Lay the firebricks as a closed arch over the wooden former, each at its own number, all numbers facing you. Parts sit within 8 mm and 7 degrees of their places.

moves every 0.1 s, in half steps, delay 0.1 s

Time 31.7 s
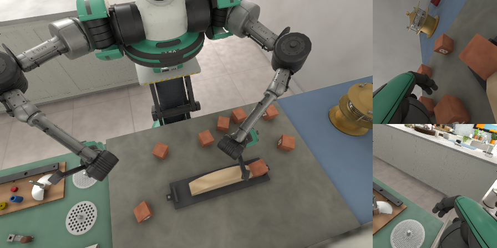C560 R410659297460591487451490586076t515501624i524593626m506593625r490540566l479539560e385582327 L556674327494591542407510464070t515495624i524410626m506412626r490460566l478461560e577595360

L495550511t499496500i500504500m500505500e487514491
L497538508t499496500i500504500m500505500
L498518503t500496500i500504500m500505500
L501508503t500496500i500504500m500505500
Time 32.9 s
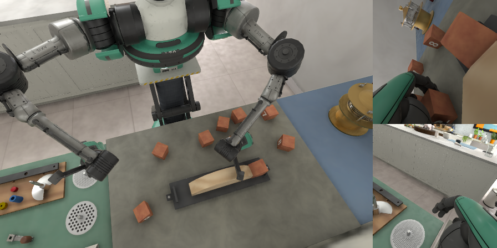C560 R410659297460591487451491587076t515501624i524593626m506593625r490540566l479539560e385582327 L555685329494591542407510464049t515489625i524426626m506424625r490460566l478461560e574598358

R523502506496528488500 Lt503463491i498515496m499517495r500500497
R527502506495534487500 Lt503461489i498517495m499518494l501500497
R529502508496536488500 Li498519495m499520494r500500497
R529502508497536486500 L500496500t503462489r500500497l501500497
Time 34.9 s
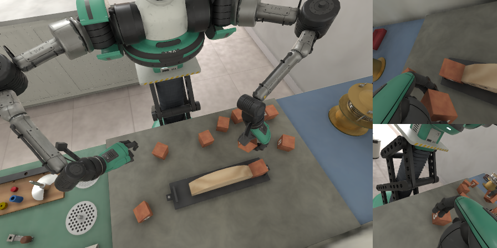C560 R441662306497598520572488569076t515501624i524593626m506593625r490540566l479539560e376589334 L560665319479597513410476537044t515485624i524427625m507427626r490457556l478458551e597581385

R526504508509538497500 L514482476479530510500
R528504509511536498500 L514484476478530507500
R526504508511536498500 L514488476478532507500
R526506508511536498500 L515490474477532506500
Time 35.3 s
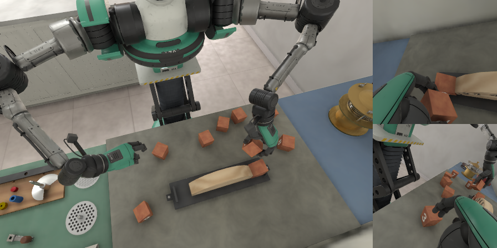C560 R448663308506596526588483545076t515501624i524593626m506593625r490540566l479539560e373591337 L563662313475597502423478560044t514485624i524427625m507426626r490457556l478458551e602583395

R527506506512536501500 L515490474477530506500
R529506508514536500500 L514492476477530506500t504462489m499520492
R528506509514536500500 L514496476476530503500
R526508508513536502500 L514498473476530503500e505504521
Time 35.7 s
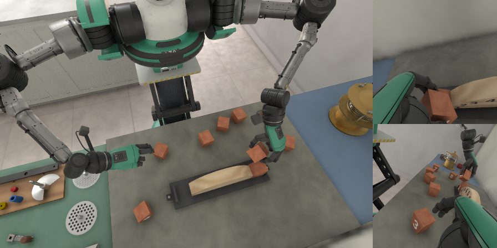C560 R454665309514593533596480518076t515501624i524593626m506593625r490540566l479539560e371593340 L566661307470595493441487580044t514485624i524427625m507426626r490457556l478458551e604586403

R526508508515534503500 L514500473476530503500
R526508508516534501500 L511502474474528502500
R526510508518534502500 L506504480480524501500
R525512510517534504500 L503504488484518501500
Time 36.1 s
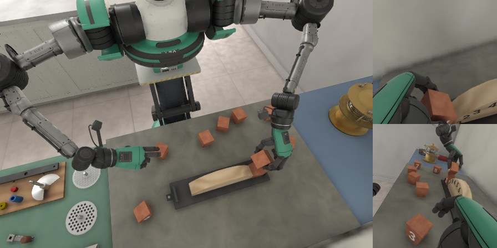C560 R461667311521590539598481490076t515501624i524593626m506593625r490540566l479539560e369594342 L569662301466592483461503592044t514486624i524427625m507427625r490457556l478458551e605588406

R525512510517534504500 L502502494490508500500
R522514510518532505500 Lt505461489i498517496
R518514510517526504500
R514510505511520502500 L500494500500500500500
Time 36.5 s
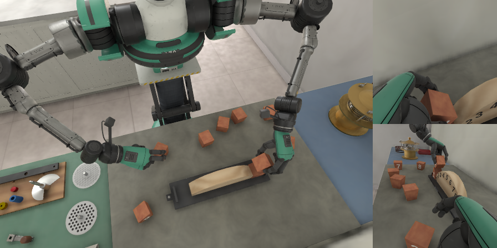C560 R466669313529585545592488463076t515501624i524593626m506593625r490540566l479539560e369594342 L570663299464591479469510594044t514486624i523427625m507427625r490457556l478458551e605589406

R507506505506510502500
hold
hold
R498498499
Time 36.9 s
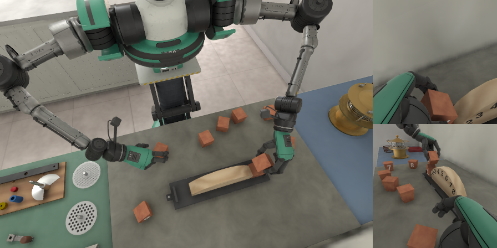C560 R468671314532583547589492455076t515501624i524593626m506593625r490540566l479539560e369595342 L570663299464591479469510594044t515486624i523427625m506427625r490457556l478458551e605589406

L497500501
L483520496503500495500
L471538492507500493500
L474536492
L483524496
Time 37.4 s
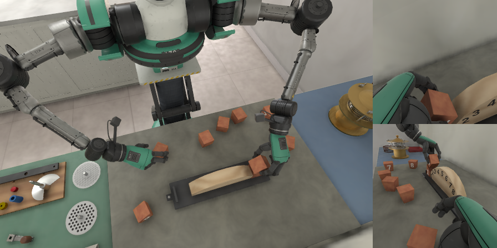C560 R468671314532583546589492455076t515501624i524593626m506593625r490540566l479539560e369595342 L567668298467592481469508595044t515486624i523427625m506427625r490457556l478458551e604591402

L491512499
L496506502
L499502502
L497500501
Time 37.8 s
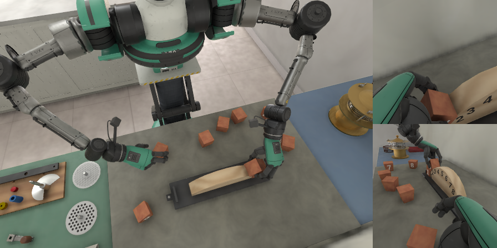C560 R468671314531583546589492455076t515501624i524593626m506593625r490540566l479539560e369595342 L565672297467593482469508595044t515486624i523427625m506427625r490457556l478458551e603593399

hold
hold
R502526508t500503500i500498500m500497500e503522499 L494502501t503470493i499513497m499515495
R504552515t500509500i500492500m500492500 Lt501490499i500504500m500505499
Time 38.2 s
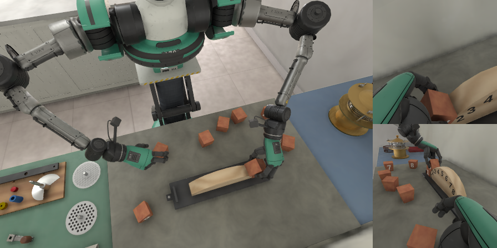C560 R468671314532583546589492455076t515501624i524593626m506592625r490540566l479539560e369595342 L565672297467593482468508595044t515486624i523427625m506427625r490457556l478458551e603593399

R504562515t500513500i500489500m500488500 Lt500501500i500499500m500499500
R505554511t500512500i500489500m500488500 Li500499500
R503540509t500511500i500489500m500488500 Lt501501500i500498500m500498500
R503522507t500510500i500488500m500488500 L499500502t501501500i500498500m500498500
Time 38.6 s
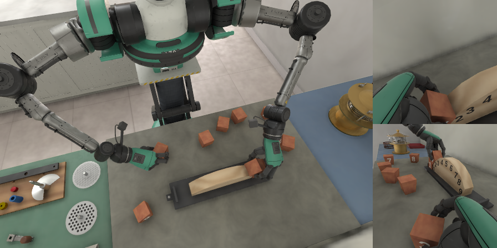C560 R470684317531583547589492455051t515514624i524581626m506580625r490540566l479539560e371601340 L564672297467593482469508595049t514488624i523425625m506425625r490457556l478458551e603593399

Rt500497500i500488500m500501500 Lt501504500i500494500m500494500r500501501l500501501
Rt500512498i499496499m500495498r500501499l500501499 Lt501507500i500489500m500490500r500501502
R499502502t501528494i498491498m500489496r500500497l501500497 Lt500510500i500485500m500486500r500502506l501502505
Rt503540488i498487496m500483494l501500497 Lt500508500m500488500r500501504l501501503
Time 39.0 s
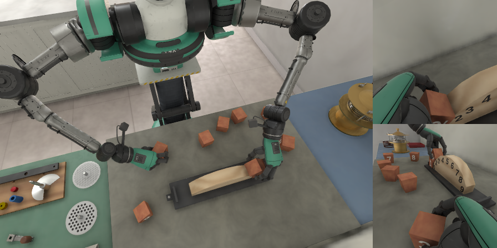C560 R470685318532583547589492455046t516515624i524575626m506576625r490540565l479539559e372602339 L564672297467593482469508595062t515493625i523416626m506417626r490458557l478459552e603593399

Rt503537489i498484496r500500497l501500497 Lr500503505l501501506
Rt502538488i498481495m499480494r500500497l501500497 Lr500502504
L500498500l500501504
Rr500500497l500500498 L506476502e501482503
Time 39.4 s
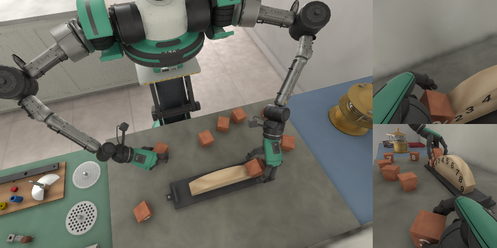C560 R470685318532583546589492455044t516517624i523576625m506576625r490540561l479539555e372602339 L564672297467593482469507595078t515500624i523408626m506407626r490461564l479461558e603593399

R500498500 L512450503t500499500r500499501e505472518
R504480501499502502500i499481496m500481494r500501497l500501498 L514438512499510494500r500499501e507478532
R513458499498504503500 L511444522497526491500r500499501e509484543
R536442493496510509500 L509456533497532491500r500499501e508494544
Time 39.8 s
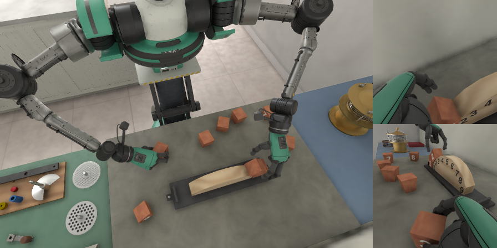C560 R471682318531584545588492454044t514517624i524575625m506576625r490540558l479540553e372600339 L567661300469594484478509597077t515499624i523408625m506407626r490460565l478461559e605588406

R562436487493518514500r500501499l500501499 L505470542497530493500e508506549
R569444484493518514500 L503482541497526493500
R551462489495514511500e564414449 L501492530499520494500
R536476491495510507500t506538488r499501499l500501499e561420464 L500496522499514497500
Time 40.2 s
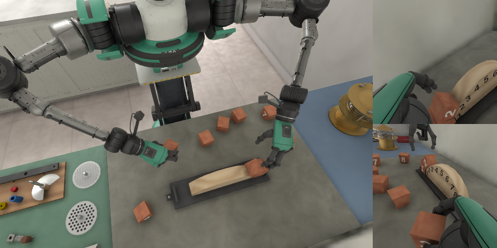C560 R482672315528588538583498445044t514517624i524575625m506576625r490541557l478541552e378589332 L567657307470595487495512599077t515499624i523408625m506407626r490460566l478461559e606589413

R527478492497510505500e560430473 L496496519499512497500
R526480494498508506500e544454482 L498498520499512497500
R531478494498508506500r500502499e528486488 L499496519499512497500
R533480494497510508500 L500500522499512497500
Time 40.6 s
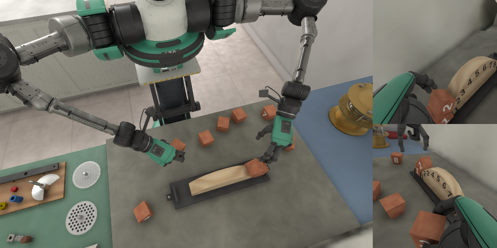C560 R488669313525590534580500440044t515517624i524575625m506576625r490542556l478542551e390574326 L567656311471595490505512599077t515499624i523408625m506407626r490460566l478461559e606590418

R558468486493516510500 L498500535501520496500
R582460479488524514500 L497504554499528494500
R600450474484528516500 L497504561499534494500
R605452475484530516500 L497508561499536494500
